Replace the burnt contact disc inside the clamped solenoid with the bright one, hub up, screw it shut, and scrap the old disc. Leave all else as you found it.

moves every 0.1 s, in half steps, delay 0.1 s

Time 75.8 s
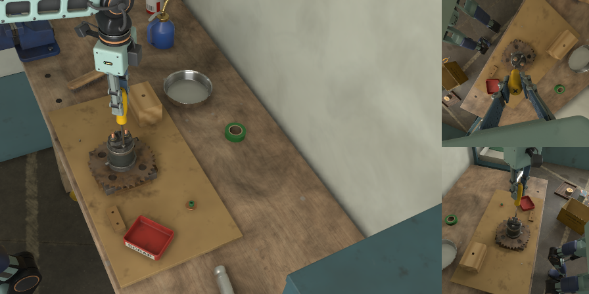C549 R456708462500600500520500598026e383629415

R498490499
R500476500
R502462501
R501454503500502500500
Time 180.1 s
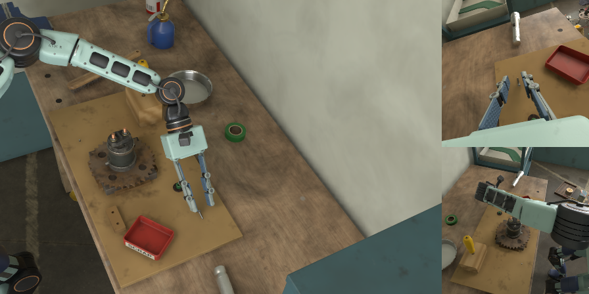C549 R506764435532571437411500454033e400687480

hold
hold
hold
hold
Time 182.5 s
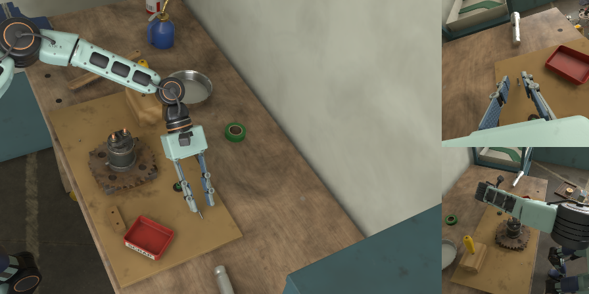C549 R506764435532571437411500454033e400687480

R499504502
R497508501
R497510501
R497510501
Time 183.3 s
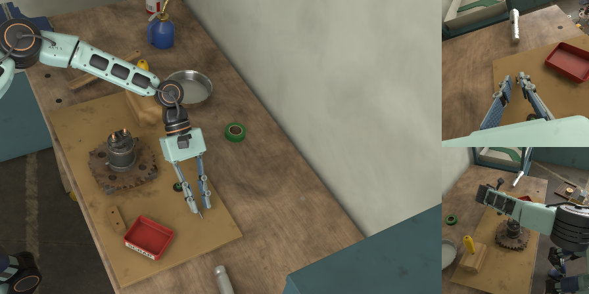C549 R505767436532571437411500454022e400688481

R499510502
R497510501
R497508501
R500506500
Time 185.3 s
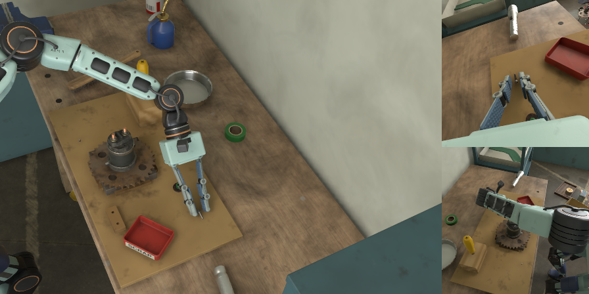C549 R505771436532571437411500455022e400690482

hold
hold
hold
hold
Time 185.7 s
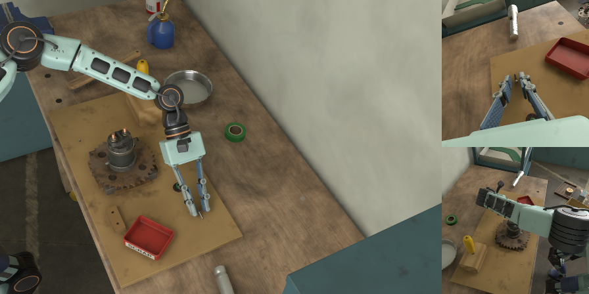C549 R505771436532571437411500455022e400690482

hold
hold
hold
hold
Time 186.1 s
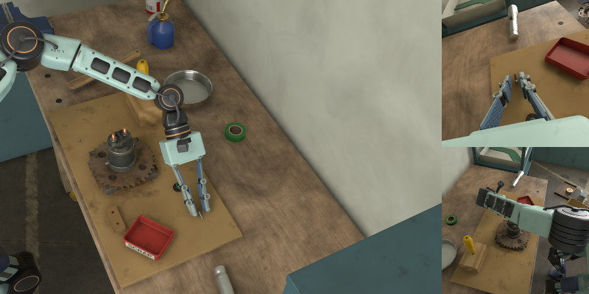C549 R505771436532571437411500455022e400690482

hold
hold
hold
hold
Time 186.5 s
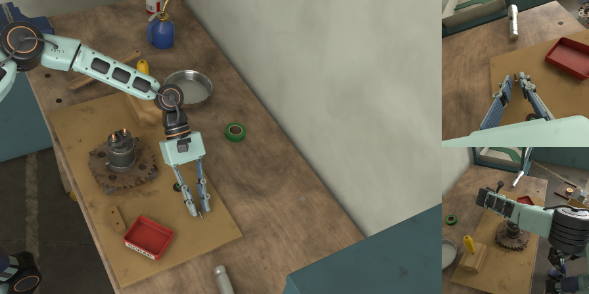C549 R505771436532571437411500455022e400690482

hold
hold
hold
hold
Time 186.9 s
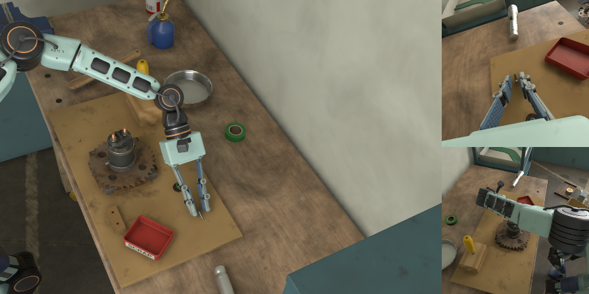C549 R505771436532571437411500455022e400690482

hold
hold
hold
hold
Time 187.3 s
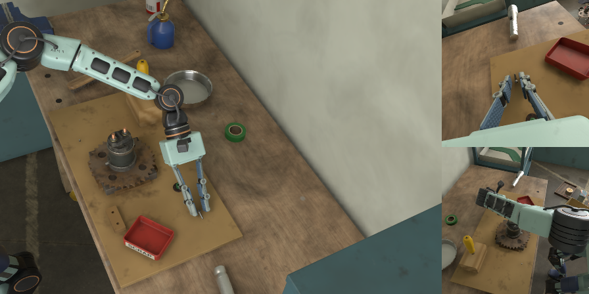C549 R505771436532571437411500455022e400690482

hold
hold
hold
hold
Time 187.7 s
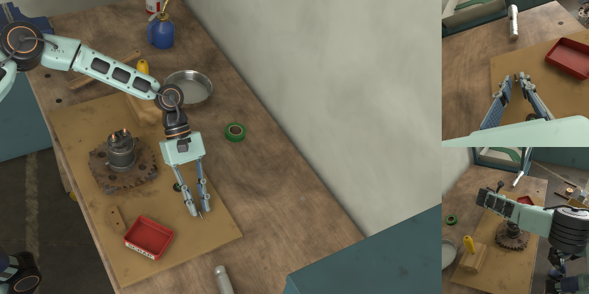C549 R505771436532571437411500455022e400690482

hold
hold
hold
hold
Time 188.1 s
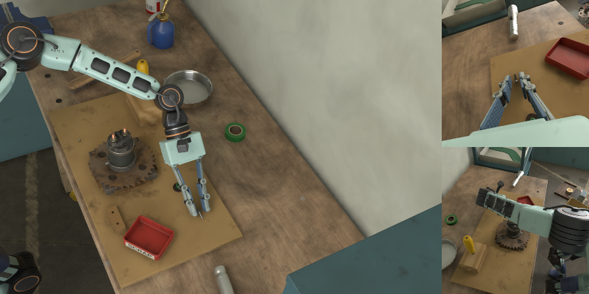C549 R505771436532571437411500455022e400690482

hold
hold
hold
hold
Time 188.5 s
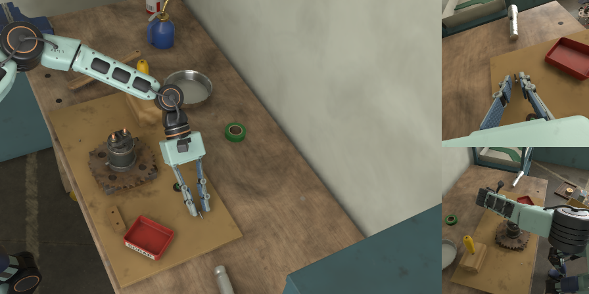C549 R505771436532571437411500455022e400690482

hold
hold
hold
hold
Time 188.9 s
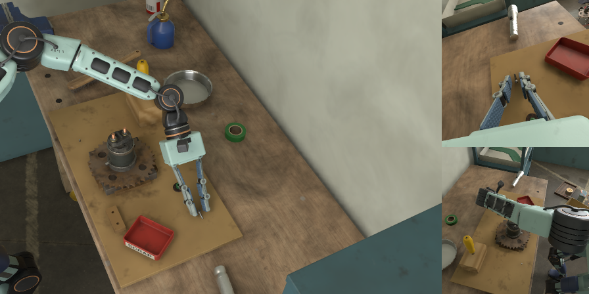C549 R505771436532571437411500455022e400690482

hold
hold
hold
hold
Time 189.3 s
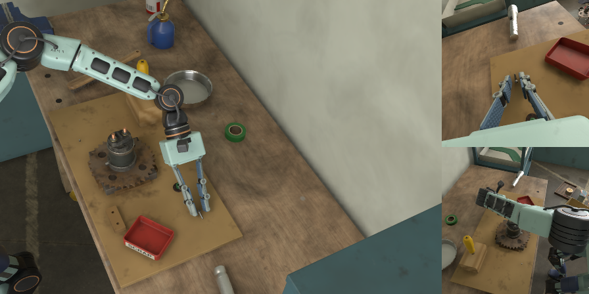C549 R505771436532571437411500455022e400690482

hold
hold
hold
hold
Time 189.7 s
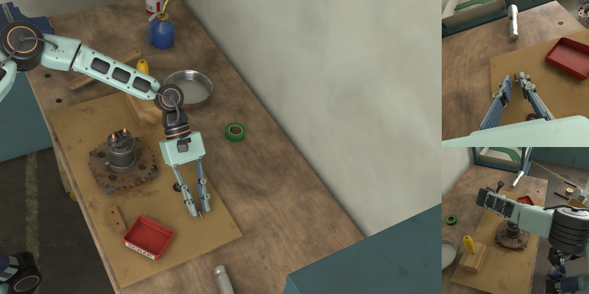C549 R505771436532571437411500455022e400690482

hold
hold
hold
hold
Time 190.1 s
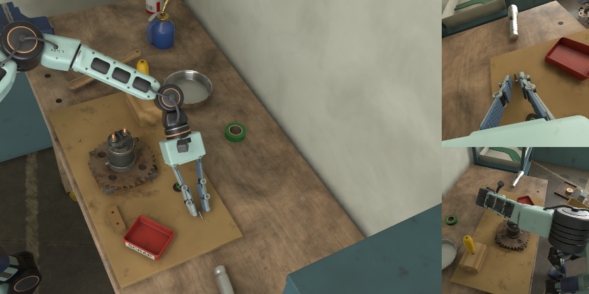C549 R505771436532571437411500455022e400690482

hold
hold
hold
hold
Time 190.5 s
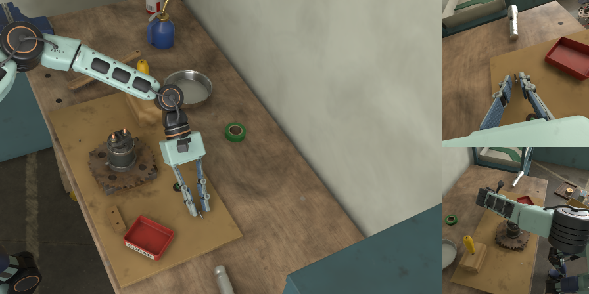C549 R505771436532571437411500455022e400690482

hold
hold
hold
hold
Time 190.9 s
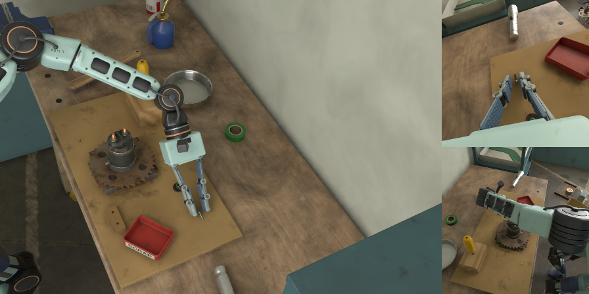C549 R505771436532571437411500455022e400690482

R500500500500500500478
hold
hold
hold
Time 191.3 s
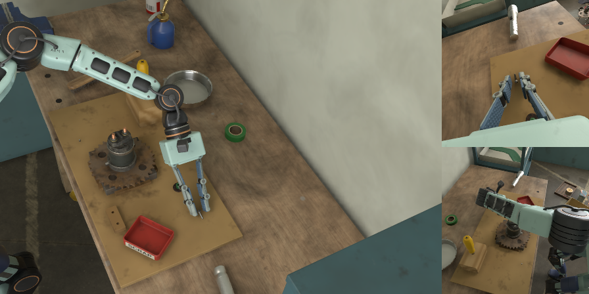C549 R505771436532571437411500455022e400690482

hold
hold
hold
hold
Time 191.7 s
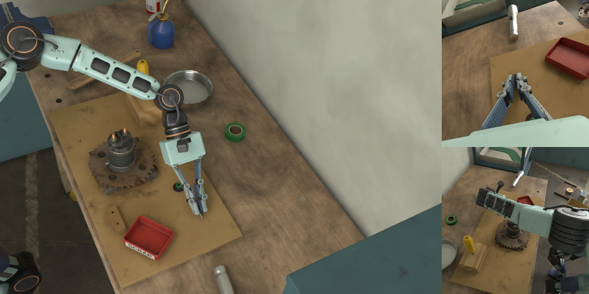C549 R505771436532571437411500455008e400690482

hold
hold
hold
hold
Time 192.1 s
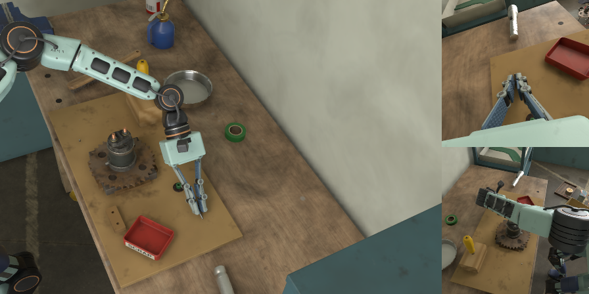C549 R505771436532571437411500455008e400690482

hold
hold
hold
hold
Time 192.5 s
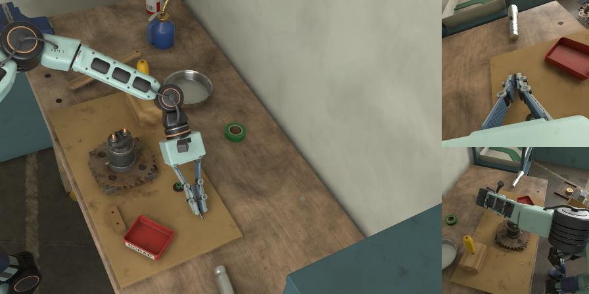C549 R505771436532571437411500455008e400690482

hold
hold
hold
hold
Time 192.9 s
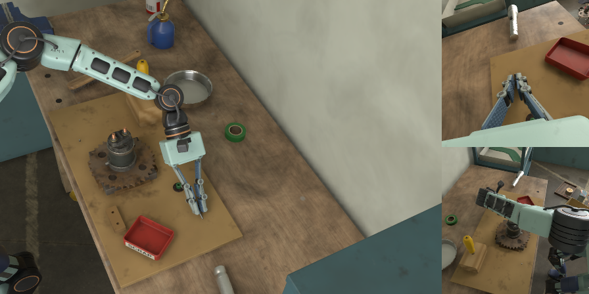C549 R505771436532571437411500455008e400690482

R500480500
R498460499
R493452502509500506500
R487454501520500510500
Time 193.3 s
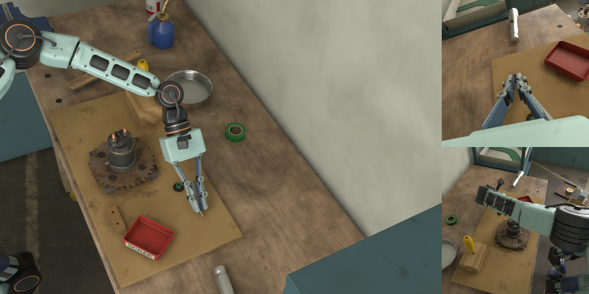C549 R504766436532571437411500455008e400688481

R483460500527500513500
R480466501528500516500
R481470505530500516500
R481470505530500516500
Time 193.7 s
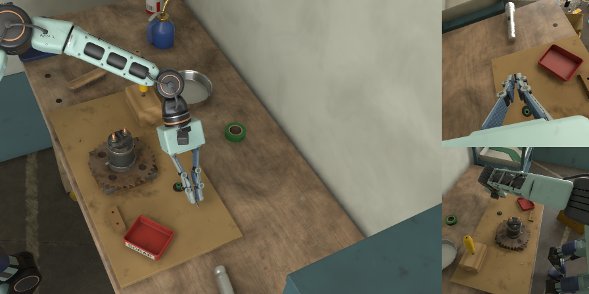C549 R501757436525583451411500455008e400671472

R481468503530500516500
R480468503532500517500
R479468505532500517500
R479468505530500516500
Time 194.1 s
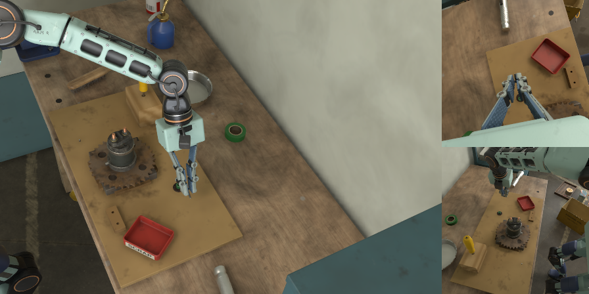C549 R497750437515595472411500454008e403657459

R481470505528500516500
R483472504528500516500
R487478501523500511500
R491484501515500506500
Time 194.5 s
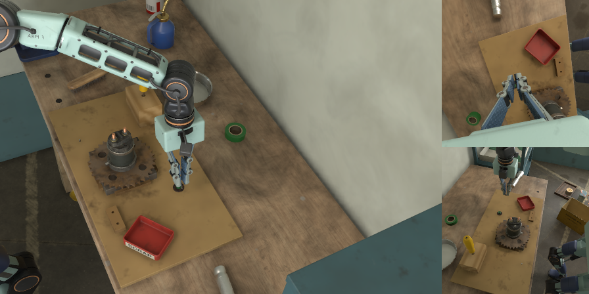C549 R492744438503600493411500454008e406650447

R495492502
R499498502501500503500
hold
R501500498500500500500
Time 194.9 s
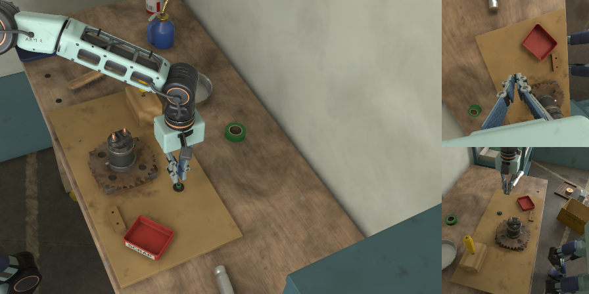C549 R491741439500600500411500454008e407648444

hold
R500500500
hold
hold
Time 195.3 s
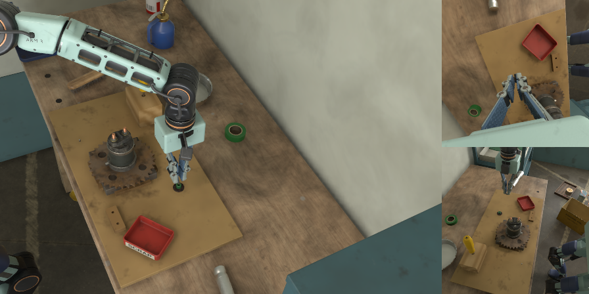C549 R491741438500600500411500454008e407648444

hold
hold
hold
hold
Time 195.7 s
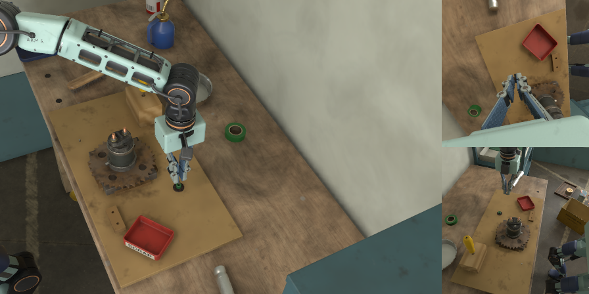C549 R491741439500600500411500454008e407648444

hold
hold
hold
hold
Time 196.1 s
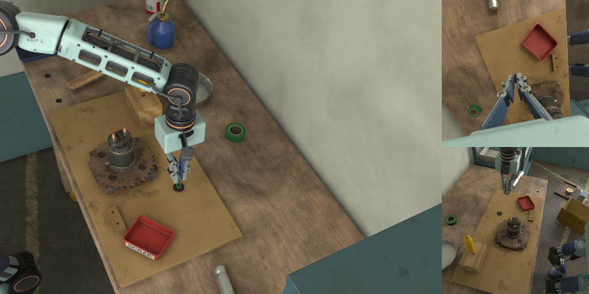C549 R491741439500600500411500454008e407648444

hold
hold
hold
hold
